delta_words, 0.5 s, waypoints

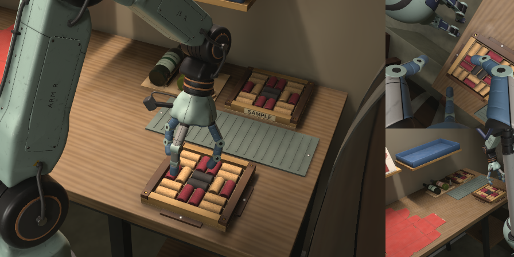R 7 749 831, -13 94 -30, 38 33 86, 92, tips 0 -54 147, 47 27 147, -47 27 147. Base. Camera 915, 2 62 78, 100 -3 0

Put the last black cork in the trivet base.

R left 3 up 11 near 6 tipaway 0 open 1t500500500i500500500m500500500 B500500500
